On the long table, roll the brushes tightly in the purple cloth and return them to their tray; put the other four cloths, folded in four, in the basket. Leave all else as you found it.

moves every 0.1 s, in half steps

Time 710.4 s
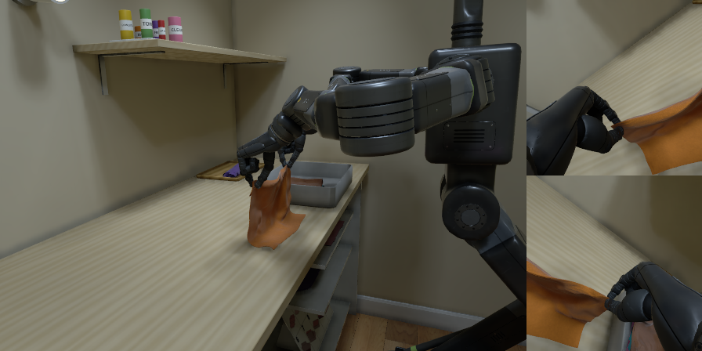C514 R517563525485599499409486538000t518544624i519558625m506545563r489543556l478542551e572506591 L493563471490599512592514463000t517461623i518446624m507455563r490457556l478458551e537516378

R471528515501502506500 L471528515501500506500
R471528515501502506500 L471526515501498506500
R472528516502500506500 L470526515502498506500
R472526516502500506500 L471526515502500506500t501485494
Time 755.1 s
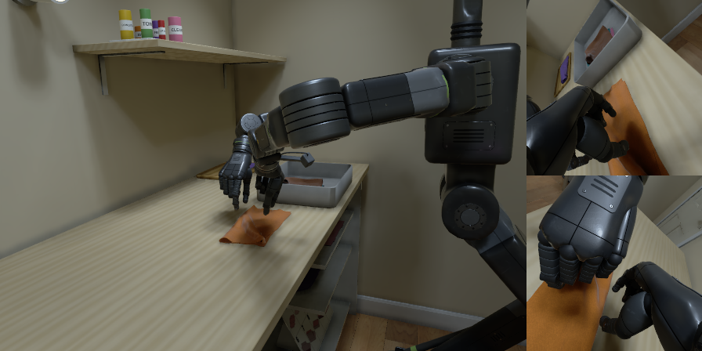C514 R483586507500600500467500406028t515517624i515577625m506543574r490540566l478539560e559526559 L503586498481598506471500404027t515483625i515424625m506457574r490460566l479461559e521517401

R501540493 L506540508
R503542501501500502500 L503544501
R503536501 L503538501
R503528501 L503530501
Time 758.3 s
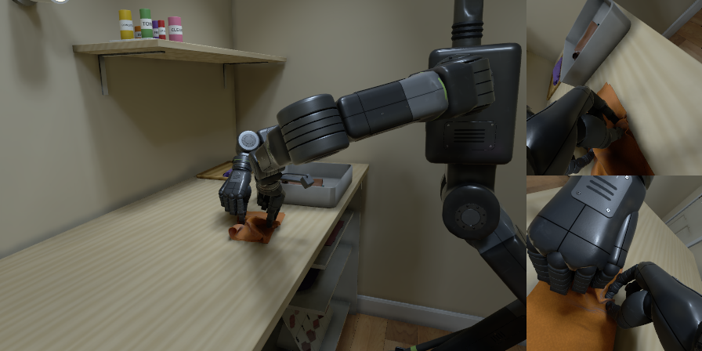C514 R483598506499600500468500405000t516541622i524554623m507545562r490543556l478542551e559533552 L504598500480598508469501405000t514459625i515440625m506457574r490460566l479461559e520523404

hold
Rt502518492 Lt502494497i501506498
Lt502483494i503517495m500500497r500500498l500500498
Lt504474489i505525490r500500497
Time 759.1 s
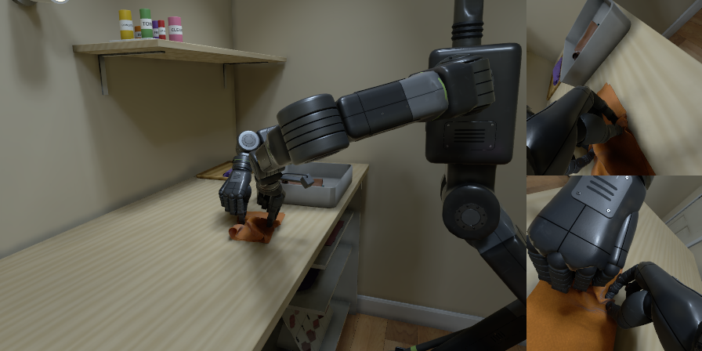C514 R483598506500600500468500405000t516541622i523554623m507545562r490543556l478542551e559533552 L504598500480598508469501405000t514457625i516441626m507456569r490460561l479461555e520523404

Lt504472487m500500497r500500497l500500498
Lm500500497r500500497l500500498
Lm500500497l500499498
R503504503 Lm500500497r499499498l500499498
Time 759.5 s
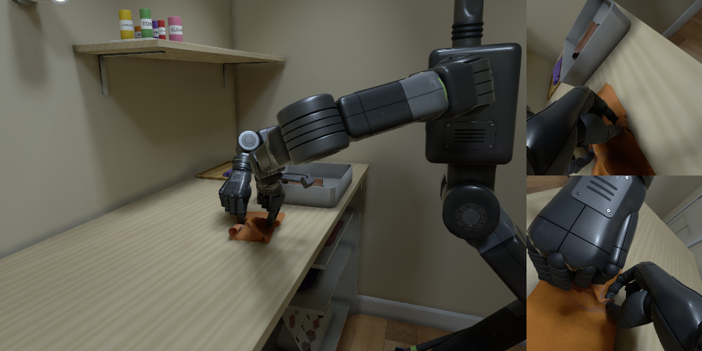C514 R483598506500600500468500405000t516541622i523554623m507545562r490543556l478542551e559533552 L504598500480598508469501405000t514457625i516441626m507456566r491460558l479460553e520523404

R503492503 L503494497m500500497
R503478501e497482512 L504480498m500499498r500499499l500499499
R503466501i496483492 L504468498r500499499
R502458499500502500500 L504458500498502501500i505526488m500499499l500499499e498478496
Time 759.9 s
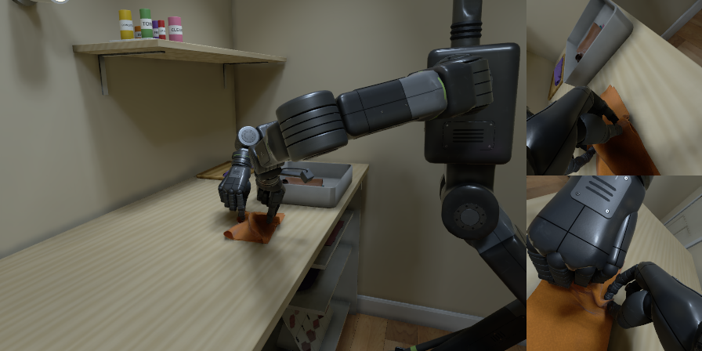C514 R483594506500600500468500405000t513544621i526551623m507545562r490543556l478542551e559530554 L504594499480598507469501405000t514456625i516441626m507455563r490459557l478459551e520522403

R504456500 L506456499r500498499e498478496
R502452499i493487494 L505452502500502500500e498476496
R503450501t506510496i494490495 L505452502
R502446504500502500500 L505450502499502498500
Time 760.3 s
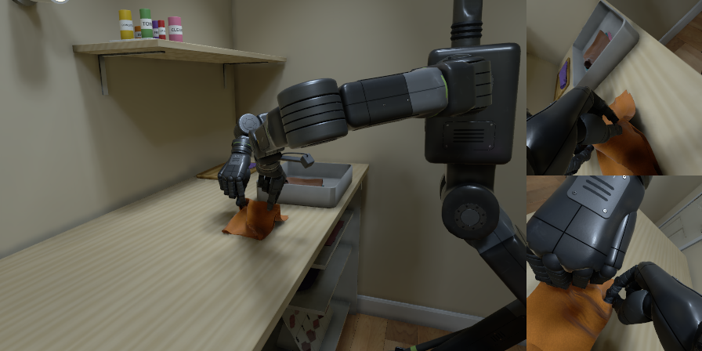C514 R483585506500600500468500405000t514556616i523544620m507545562r490543556l478542551e559526558 L504585499480598507468500405000t514456625i516441626m507455563r490457556l478458551e520517402

R502446506t503503500i496494497 L506448504
R502442506500502500500i497492496 L506444504500502500500
R503442507t505504499i499489494 L506444504500502500500
R504442509500502500500t507506498 L506444504
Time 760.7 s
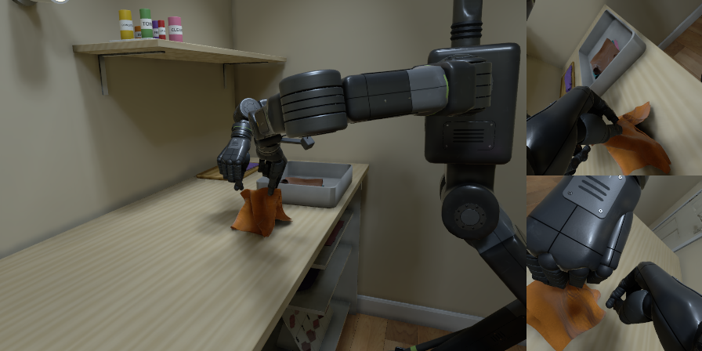C514 R483574507500600500466500406000t509554617i519542620m506545562r490543556l478542551e558520562 L505574500481598507466500406000t514456625i516441626m507455563r490457556l478458551e521513401

R508446509500502500500t508507497 L508444508500502500500
R508448514t506486507i497513506m500498512r500497510l501497509e502468521 L508448509500502500500e499474507
R510452513500502500500t506489507i498510506 L508450514500504500500
R511456515500504500500 L511454515
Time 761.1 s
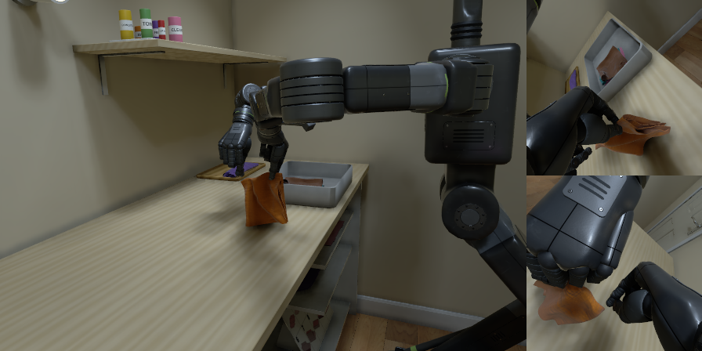C514 R484564509500600501465501406000t508551620i518546623m507543572r490540565l479539559e559514566 L506564502481598508464500407000t514456625i516441626m507455563r490457556l478458551e520508402

R511460515t507493504i499505502 L510460513
R511460515t508497502i500501500m500500497r500500497l500500498 L510462513500502500500
R508472509t507495502i500502501r500500497l501500497 L508472509
Ri500503502r500500497
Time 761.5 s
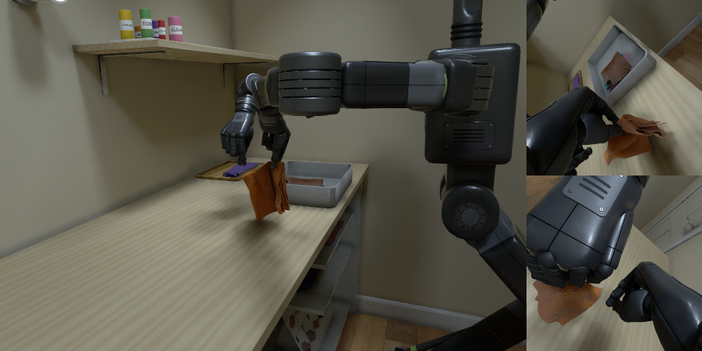C514 R485558512500600501464501407000t508550620i518546623m506544571r490540563l479539557e560510570 L507558504481598508464501407000t514456625i516441626m507455563r490457556l478458551e519506403

R503496501t506495502i500503502m500500497r500501498l500501498
Rr500501498
R503498501i501503501l500501499 L503498501
Rt505494502i501504501m500500501r500500501
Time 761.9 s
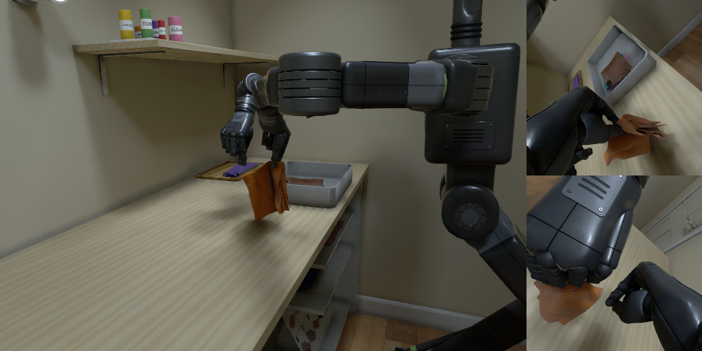C514 R485558512500600501464501407000t509550620i519546624m506544569r490541561l479540556e560510570 L507558504481598508464501407000t514456625i516441626m507455563r490457556l478458551e519505403

Rm500500502r500500502l500500501
Rt504495502m500500503r500499503l500499502
Ri501504501
Rt504497501m500499500r499500500
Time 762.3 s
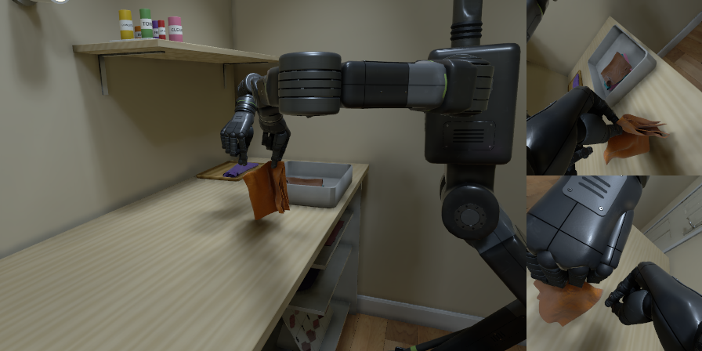C514 R485558512500600501464501407000t509548621i520545624m506544572r490540564l479539557e560510570 L507558504481598508464501407000t514456625i516441626m507455563r490457556l478458551e519505403

Rt503497501m500500499r500501499
Rm500500499l500501499
Rt503498501i501504501m500500499r500500499
Rm500500498r500500498l501501498
hold
Rt502498501
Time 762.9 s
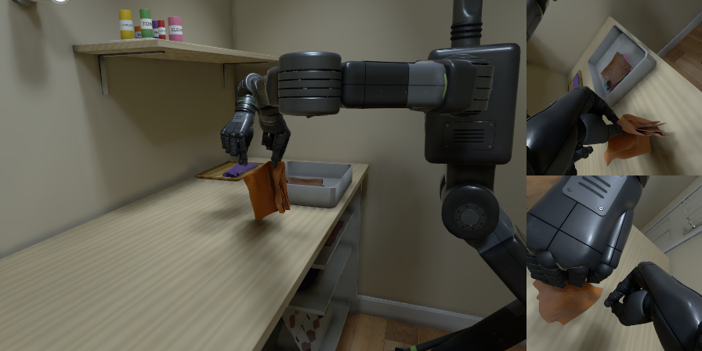C514 R485558512500600501464501407000t509548620i521544623m506544569r490541561l479540555e560510570 L507558504481598508464501407000t514456625i516441626m507455563r490457556l478458551e519505403

Rm500500499
Rr500500499
Ri501505502
hold
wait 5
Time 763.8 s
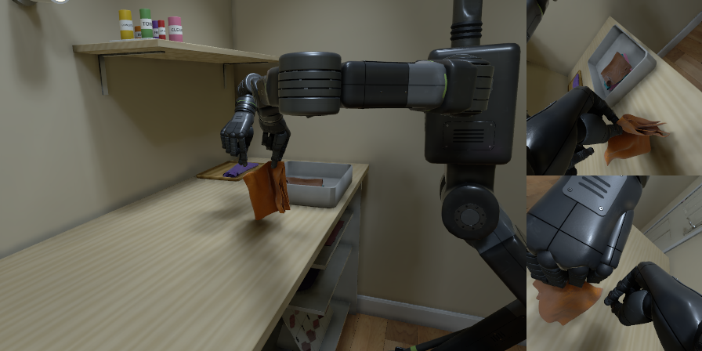C514 R485558512500600501464501407000t509548620i521547625m506544568r490541561l479540555e560510570 L507558504481598508464501407000t514456625i516441626m507455563r490457556l478458551e519505403

R502492499i501502501 L496496486
R499488498t502491502i501506502m500500501r500500501 L489494470
R497484497t501479503i500518504m500500504r500500502l500500502 L484492457
R497484497t500471502i499527504m500500506r500498503l500499504 L481492451
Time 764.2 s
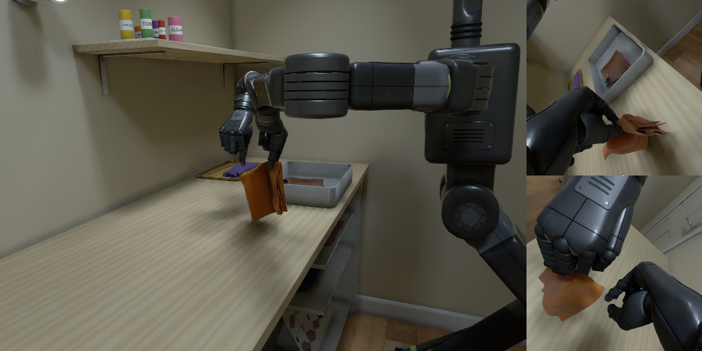C514 R484556511500600501464501407001t511534623i522557627m506544571r490541562l479540556e560509569 L504557498481598508464501407000t514456625i516441626m507455563r490457556l478458551e521506399

R495482498500502500500t501477500i498522501r500499503l500499504 L480492448498502501500
R495482498t502487500i498519500l500500502 L479492450
R495484498i497511498r500500502l500500501 L481492456
R497488499498500501500t502499501i498503498r500500502 L486496463
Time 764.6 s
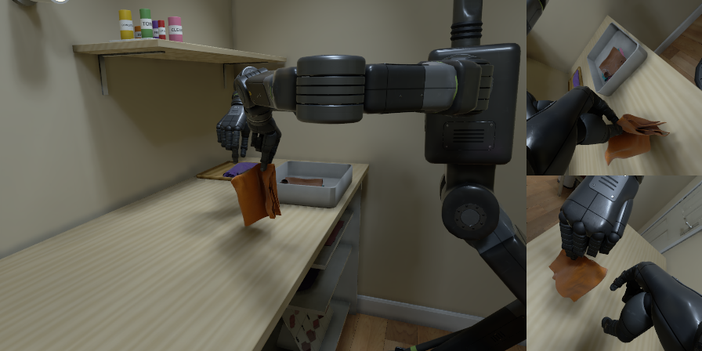C514 R483553510500600501463501407030t512516623i519579628m506544574r490540565l479539559e559508567 L500556487481598508463500407000t514456625i516441626m507455563r490457556l478458551e525507392

R501496502i498499498 L494506481
R504504505i498498499 L502518499e500500500
R505510507t501501500i498499499 L507524510
R506512508 L507524512
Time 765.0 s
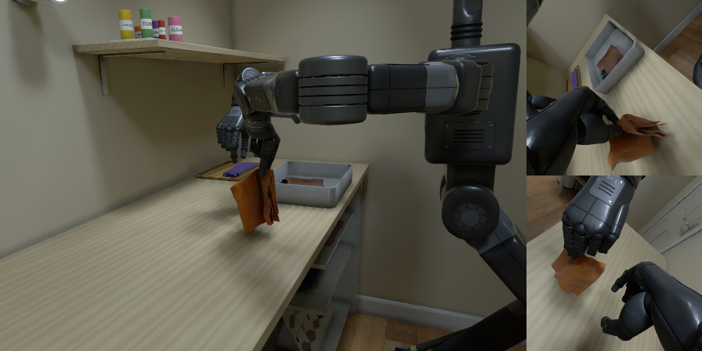C514 R483554511500600500463500407029t513517624i516577626m506544574r490540566l479539560e559509567 L500559487481598508463500407000t514456625i516441626m507455563r490457556l478458551e526507391

R504514509t501500501 L508526514501500502500
R503514507t501500501i499500500 L509528516
R505514507 L513526520
R506514508 L515524524
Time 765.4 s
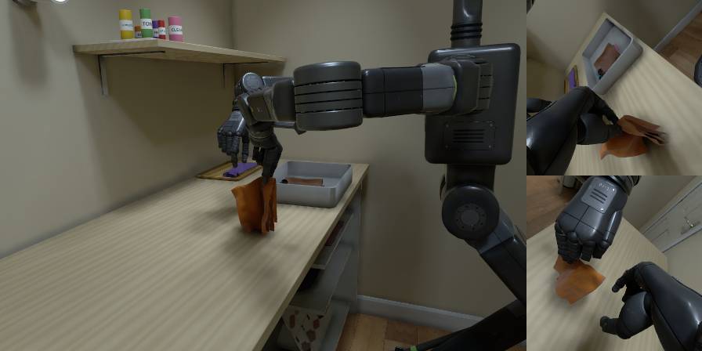C514 R483558512500600500463500407028t514517624i515577626m506544574r490540566l479539560e560511568 L501566490481598508463500407000t514456625i516441626m507455563r490457556l478458551e525510393

R507516510 L515522529
R507516510 L515524530
R507518510 L518526531
R507518510 L518526531
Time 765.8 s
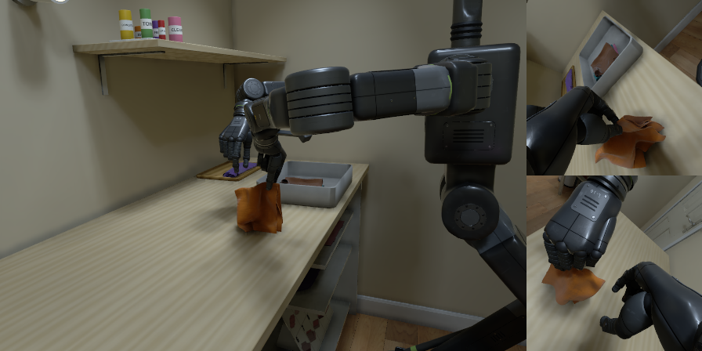C514 R484561514500600500463500407028t514517624i515577626m506544574r490540566l479539560e560513570 L504570495481598508463500407000t514456625i516441626m507455563r490457556l478458551e522512397

R507518512 L519524533
R507516512 L520524535e485504531
R508518514 L518526536
R510518513e504504509 L517526534
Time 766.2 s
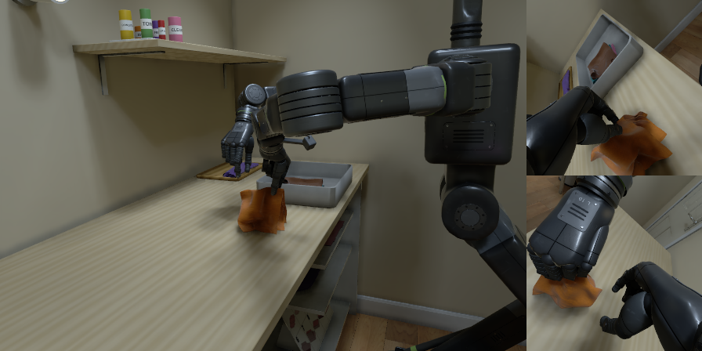C514 R485566517500600500463500407028t514517624i515577626m506544574r490540566l479539560e561515572 L507577503481598508463500407000t514456625i516441626m507455563r490457556l478458551e519513403

R508518514 L519528533
R507516512 L519526533
R508516509 L519524533
R509514511 L518522531
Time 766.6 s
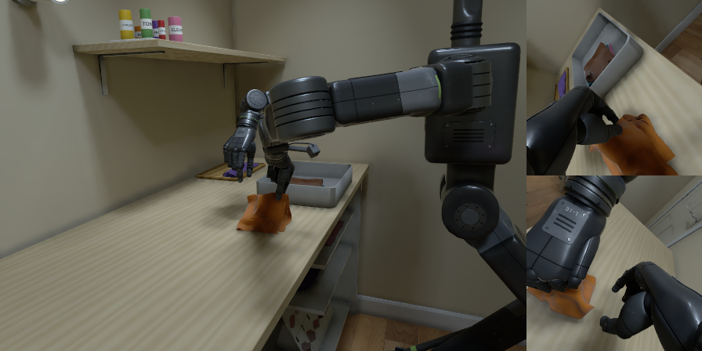C514 R486570519500600500463500407028t514517624i515577626m506544574r490540566l479539560e563517574 L510582510481598508463500407000t514456625i516441626m507455563r490457556l478458551e517516409

R507514512 L515522530
R507514512 L515522529
R507514510 L516522526
R507512510 L515520524
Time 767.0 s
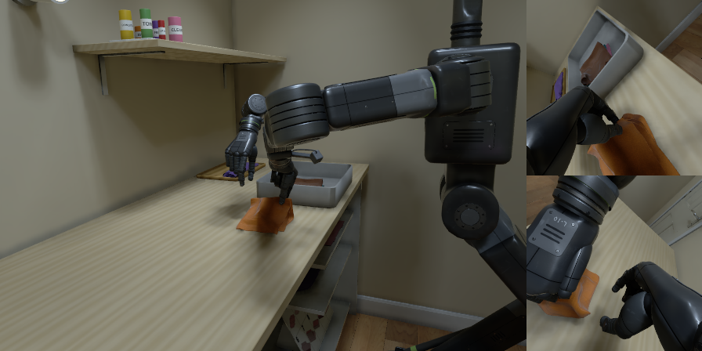C514 R487573521500600500463500407028t514517624i515577626m506544574r490540566l479539560e564519576 L513587515481598508463500407000t514456625i516441626m507455563r490457556l478458551e516518415

R506510508 L515518524
R506510508 L512516523
R506510508 L511516521
R506510508 L511516519
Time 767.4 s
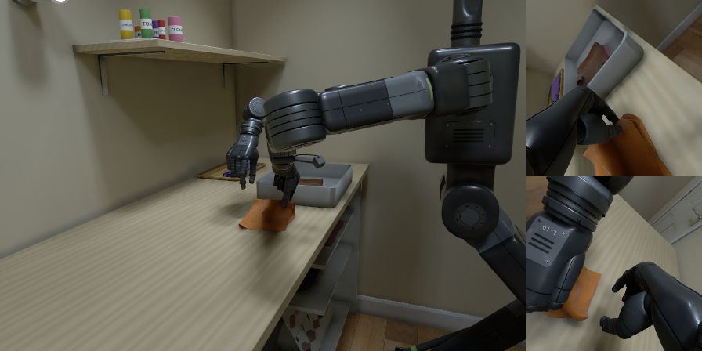C514 R488575522500600500463500407028t514517624i515577626m506544574r490540566l479539560e564520577 L515591519481598508463500407000t514456625i516441626m507455563r490457556l478458551e515521420

hold
L504502505
hold
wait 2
R509506507
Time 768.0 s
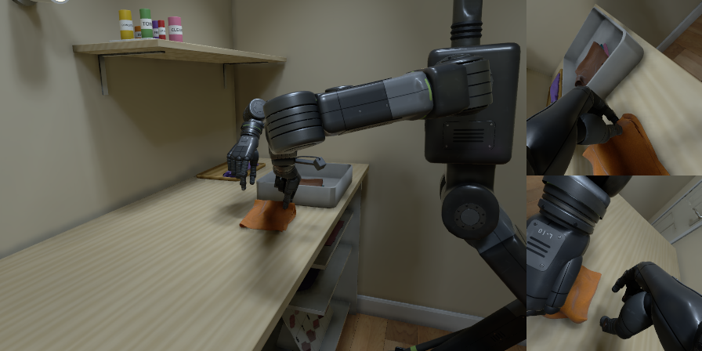C514 R488576523500600500463500407028t514517624i515577626m506544574r490540566l479539560e565521577 L516592521480598508463500407000t514456625i516441626m507455563r490457556l478458551e515522421

R516516513500498500500
R522526516500494500500
R524530516500494500500
R524532516500496500500
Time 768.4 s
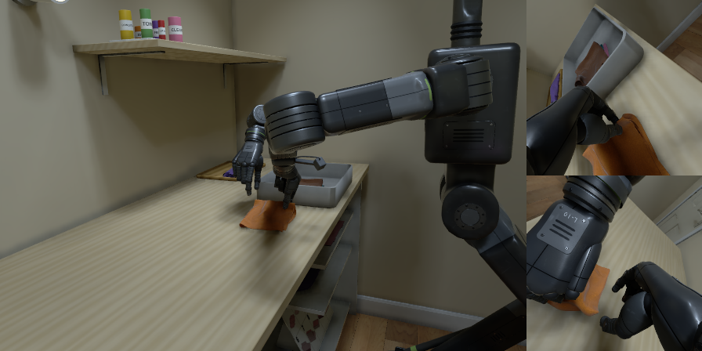C514 R491581526500600500466500406028t514517624i515577626m506544574r490540566l479539560e567524580 L516592521480598508463500407000t514456625i516441626m507455563r490457556l478458551e515522421

R523534514500496500500
R519532509e508512509
R513528505
R508528503
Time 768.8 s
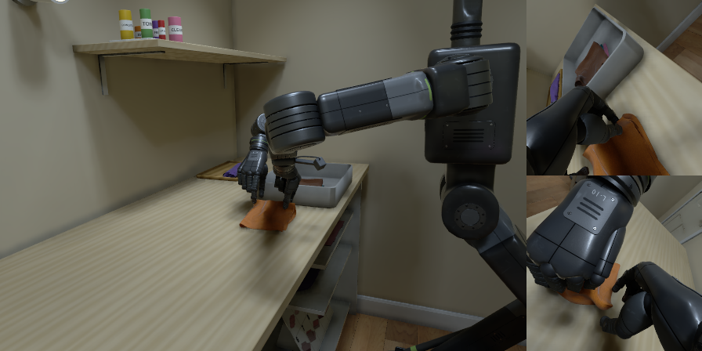C514 R495589528500600500467500406028t514517624i515577626m506544574r490540566l479539560e569527583 L516592521480598508463500407000t514456625i516441626m507455563r490457556l478458551e515522421

R505528502
R503526501
R502522499
R502516499
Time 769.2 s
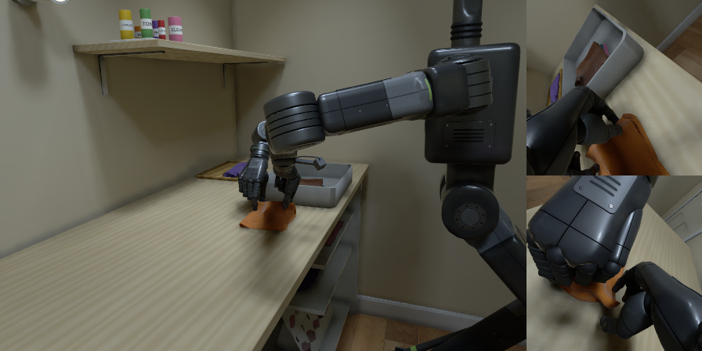C514 R495594528500600500467500406028t514517624i515577626m506544574r490540566l479539560e570530582 L516592521480598508463500407000t514456625i516441626m507455563r490457556l478458551e515522421

R502510499
hold
hold
hold
Rt501505500i500494500
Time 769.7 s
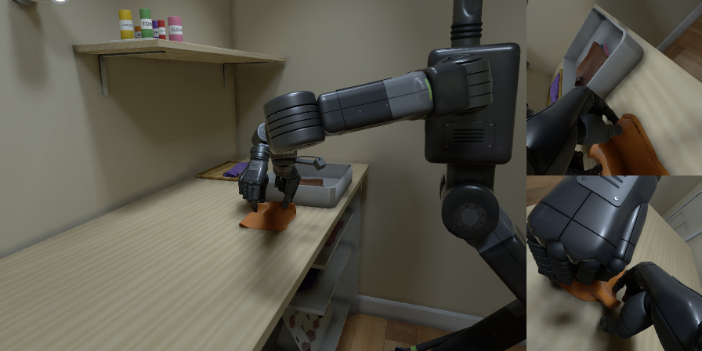C514 R495595528500600500467500406028t514517624i515577626m506544574r490540566l479539560e570531581 L516592521480598508463500407000t514456625i516441626m507455563r490457556l478458551e515522421

hold
Rt501505500i500494500
Rt500504500i500494500
Rt500504500i500494500
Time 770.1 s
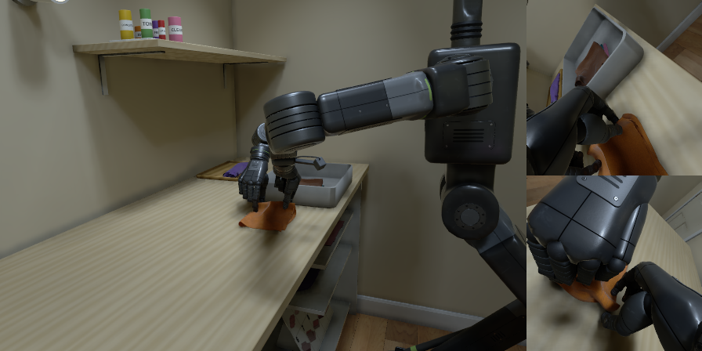C514 R495595528500600500467500406018t515523624i515568626m507544574r490540566l479539560e570531581 L516592521480598508463500407000t514456625i516441626m507455563r490457556l478458551e515522421

Rt500504500i500493500
Rt500504500i500493500
Rt500505500i501493500
Rt500505500i501493500
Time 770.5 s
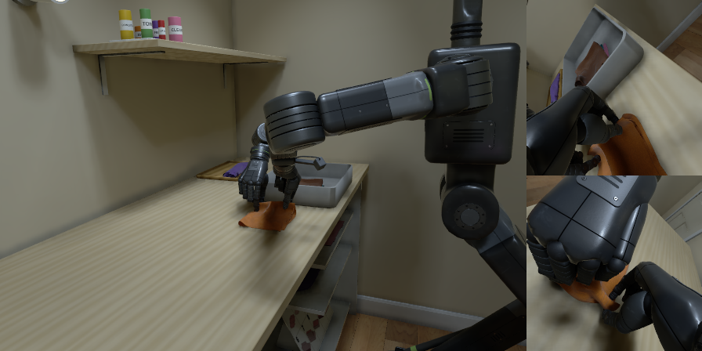C514 R495595528500600500467500406010t515527625i516561626m507544574r490540566l479539560e570531581 L516592521480598508463500407000t514456625i516441626m507455563r490457556l478458551e515522421

Rt500505500i501493500
Rt500505500i501493500
Rt500505500i501492499
Rt500505500i501492498
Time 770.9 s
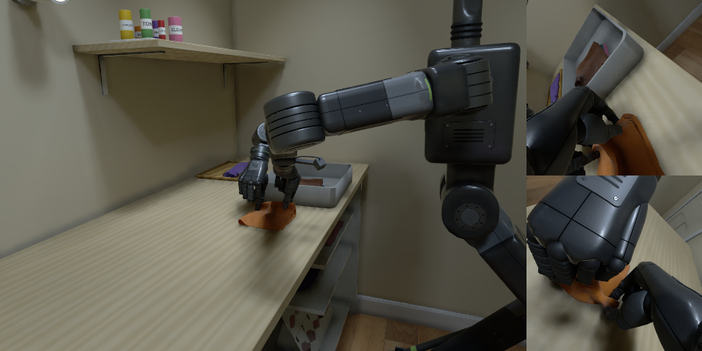C514 R495595528500600500467500406001t516533625i517554626m507544574r490540566l479539560e570531581 L516592521480598508463500407000t514456625i516441626m507455563r490457556l478458551e515522421

Rt499506500
Rt499507499
Rt500504499i500498500
Rt501515495i502487495m500500498r500501498l500500499
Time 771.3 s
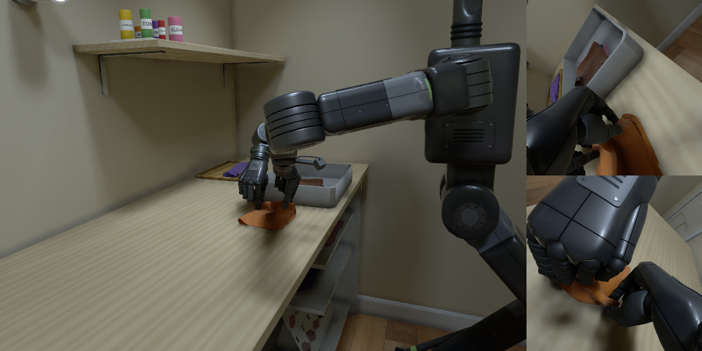C514 R495595528500600500467500406000t515535625i517552626m507544574r490540566l479539560e570531581 L516592521480598508463500407000t514456625i516441626m507455563r490457556l478458551e515522421

Rt502524490i504477489m500500497r500500497l500500497
Rt503531486i506470484m500500497l501500497
Rm500500497r500500497
Rm500500497r500500497l501501498
Rm500500497r500500497l500500498
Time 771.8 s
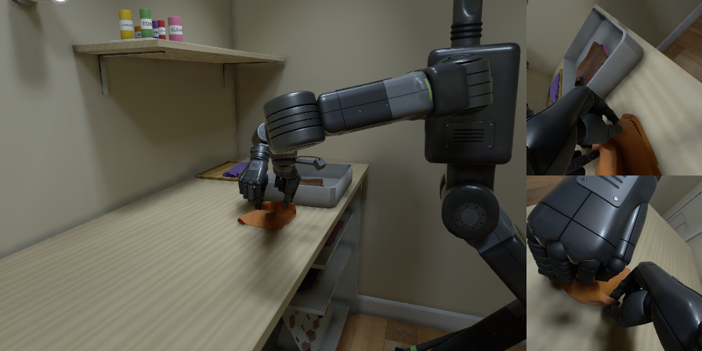C514 R495595528500600500467500406000t515536625i517552626m507544570r490540562l479539557e570531581 L516592521480598508463500407000t514456625i516441626m507455563r490457556l478458551e515522421

Rm500500497r500500497l500500498
Rm500500497r500500497l500500498
Rm500500497l500501498
Rm500500497r499501498l500501498
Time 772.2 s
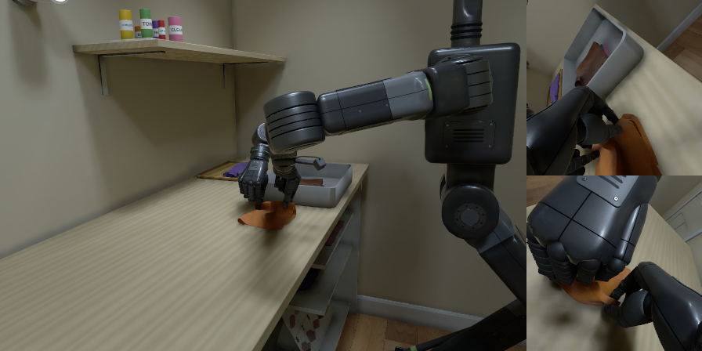C514 R495595528500600500467500406000t515536625i517552626m507544566r491540559l479540553e570531581 L516592521480598508463500407000t514456625i516441626m507455563r490457556l478458551e515522421

Rm500500497l500501498
Rm500501498r500501499 L502496499
R501486497r500501499l500501499 L501486497e497486499
R500474496 L500474496500498500500
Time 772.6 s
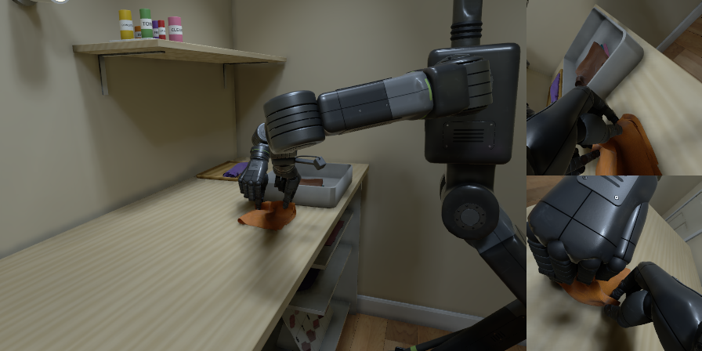C514 R495595528500600500467500406000t515536625i517552626m507544563r490541557l478541552e569531581 L516592521481598508463500407000t514456625i516441626m507455563r490457556l478458551e514521421

R499464494500502500500r500501499 L499466494
R499462494r500501499 L499464494500496500500
R499460492500502500500r500502499 L499460492
R500458489 L499460492
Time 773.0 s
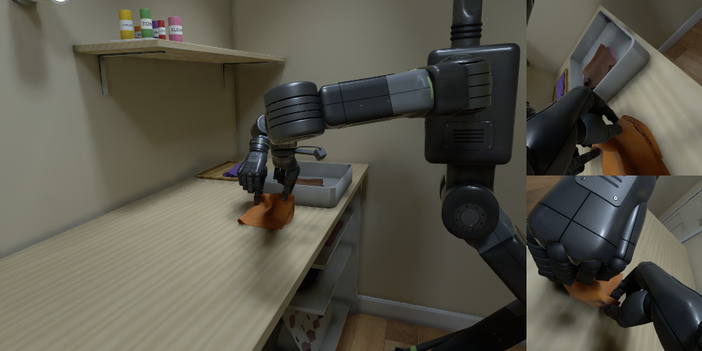C514 R494588526500600500466500406000t515536625i517552626m507545563r490542556l478542551e569527582 L515585519480598508465500406000t514456625i516441626m507455563r490457556l478458551e514517419

R500454489500502500500e494470501 L498456490
R498452490 L497454488
R497450488 L496452486
R498450486 L496450486
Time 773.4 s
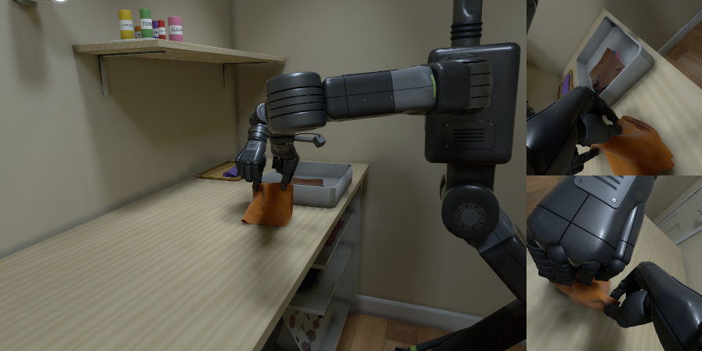C514 R494579524500600500465500406000t515536625i517552626m507545563r490543556l478542551e568522582 L514576517480598508465500406000t514456625i516441626m507455563r490457556l478458551e515513415

R496446486500502500500 L495448489
R496448491 L496450491500502500500
R498448496 L500450496
R503450501 L503452501e500474500
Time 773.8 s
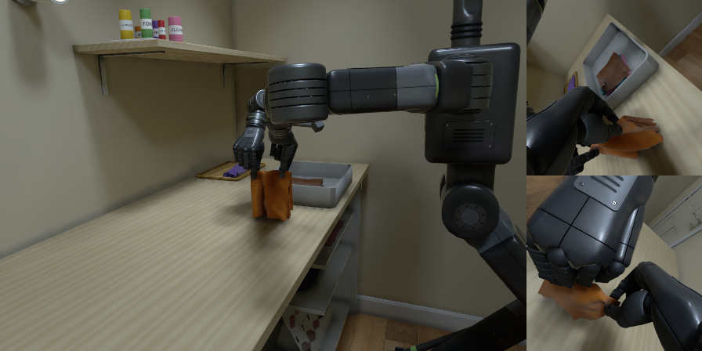C514 R492569522500600500464500407000t515536625i517552626m507545563r490543556l478542551e566517582 L513566515480598508464500407000t514456625i516441626m507455563r490457556l478458551e516509413

R505452507 L505454507
R507456510e504472509 L506458508
R507460510 L507460510
R507462510 L507462510
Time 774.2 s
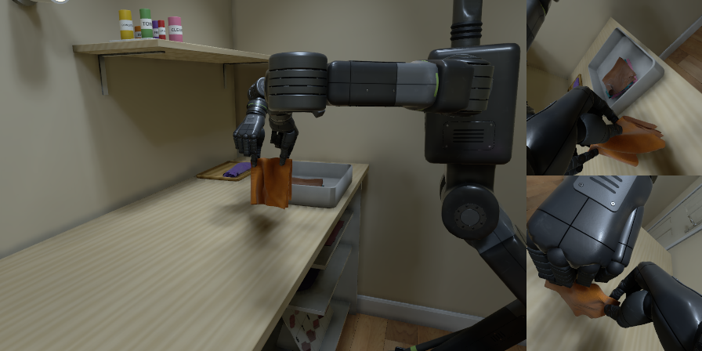C514 R493560523500600500464500407000t515536625i517552626m507545563r490543556l478542551e567511583 L513557516480598508464501407000t514456625i516441626m507455563r490457556l478458551e515504414

R506464508 L506466508
R506468508 L505470507
R504478505 L504480505
hold
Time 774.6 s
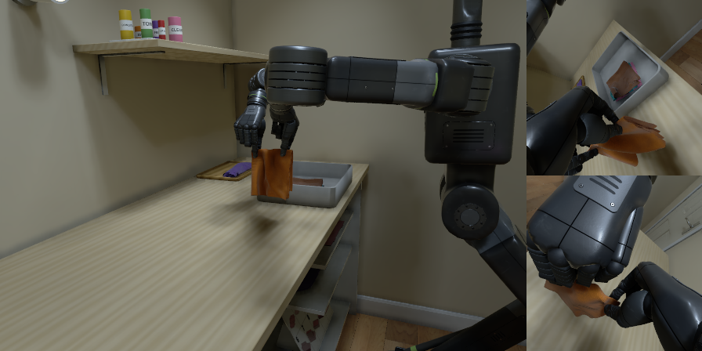C514 R494554525500600500464500407000t515536625i517552626m507545563r490543556l478542551e568509584 L514552517480598508464500407000t514456625i516441626m507455563r490457556l478458551e515502415

L503496501
hold
hold
hold
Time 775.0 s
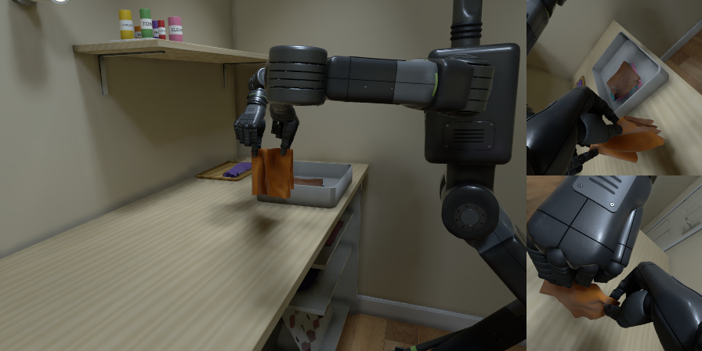C514 R494554525500600500464500407000t515536625i517552626m507545563r490543556l478542551e568509584 L514552517481598508464500407000t514456625i516441626m507455563r490457556l478458551e515502415

hold
hold
hold
hold
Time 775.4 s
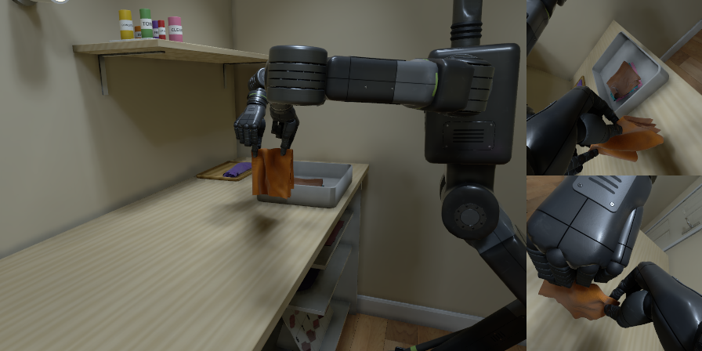C514 R494554525500600500464500407000t515536625i517552626m507545563r490543556l478542551e568509584 L514552517480598508464500407000t514456625i516441626m507455563r490457556l478458551e515502415

hold
hold
hold
hold
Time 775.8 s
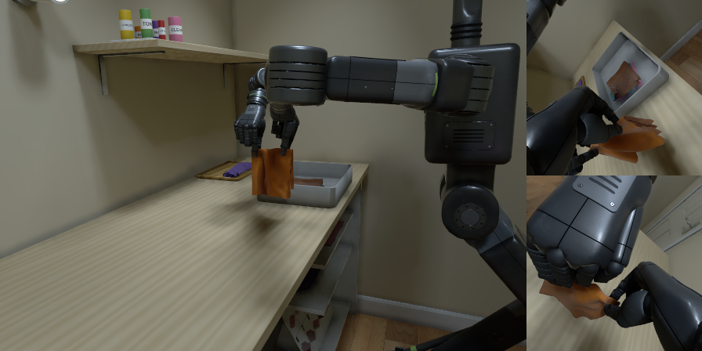C514 R494554525500600500464500407000t515536625i517552626m507545563r490543556l478542551e568509584 L514552517480598508464500407000t514456625i516441626m507455563r490457556l478458551e515502415

hold
hold
hold
R509498511 L509498511
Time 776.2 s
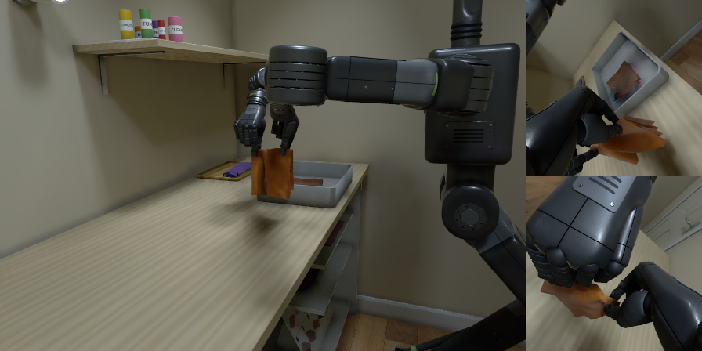C514 R494554525500600500464500407000t515536625i517552626m507545563r490543556l478542551e568509584 L514552517480598508464500407000t514456625i516441626m507455563r490457556l478458551e515502415

R514498522 L515500524
R517498530 L516500532
R516498532 L516498532
R516498532 L516498532e495488533
